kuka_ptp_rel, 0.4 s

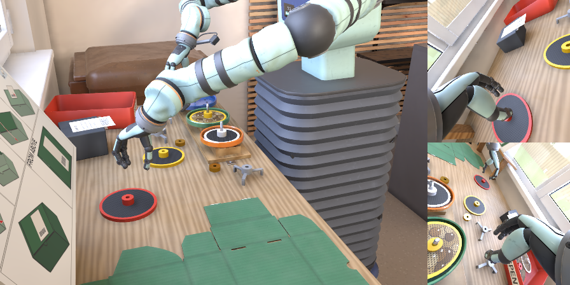R joints 59 58 -66 129 60 -77 78, 419 -101 144, 1 0 -100, 85 53 1, 35, tips 13 15 104, 21 63 106, 5 63 106. L joints 71 60 -85 76 105 -33 0, 598 262 85, -1 0 -100, -82 57 0, 36, tips 13 -15 105, 20 -64 105, 6 -64 105. Torso joints 260. Base. Camera 671 1127 529, -25 -87 -42, -96 29 -2

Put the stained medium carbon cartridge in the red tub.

R: PTP_REL {A1 -2.83, A2 -5.33, A3 -4.41, A4 7.14, A5 -5.14, A6 -4.04, A7 0.60}
R: GRIP(35.9)
L: PTP_REL {A1 -3.99, A2 -7.51, A3 5.38, A4 -15.91, A5 7.84, A6 -2.51, A7 -11.83}
L: GRIP(35.8)
